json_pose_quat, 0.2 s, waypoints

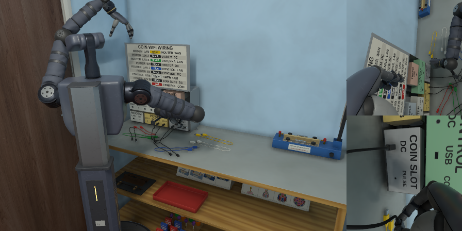R 455 -443 847, -10 -70 -71, 99 -15 0, 0, tips 15 35 124, 16 56 125, 7 44 66, -10 40 59, -21 40 53. L 423 -94 1450, 15 16 -97, -13 98 15, 96, tips 15 12 123, 21 -106 124, 4 -106 125, -13 -107 122, -28 -104 102. Base. Camera -1350 -373 1599, 94 -1 -35, -2 -100 -3
{"right": {"position": [0.455, -0.443, 0.847], "rotation": [0.251, 0.702, 0.600, -0.289], "gripper": 0.000, "thumb": [0.015, 0.035, 0.124], "index": [0.016, 0.056, 0.125], "middle": [0.007, 0.044, 0.066], "ring": [-0.010, 0.040, 0.059], "little": [-0.021, 0.040, 0.053]}, "left": {"position": [0.423, -0.094, 1.450], "rotation": [0.082, -0.057, 0.992, 0.078], "gripper": 0.096, "thumb": [0.015, 0.012, 0.123], "index": [0.021, -0.106, 0.124], "middle": [0.004, -0.106, 0.125], "ring": [-0.013, -0.107, 0.122], "little": [-0.028, -0.104, 0.102]}, "base": [0.000, 0.000, 0.000]}

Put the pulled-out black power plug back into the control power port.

{"right": {"position": [0.478, -0.404, 0.874], "rotation": [0.294, 0.598, 0.704, -0.247], "thumb": [0.017, 0.047, 0.120], "index": [0.018, 0.044, 0.121], "middle": [0.007, 0.045, 0.063], "ring": [-0.010, 0.041, 0.057], "little": [-0.021, 0.040, 0.052]}, "left": {"position": [0.424, -0.094, 1.450], "rotation": [0.080, -0.055, 0.992, 0.078]}, "base": [0.000, 0.000, -0.001]}
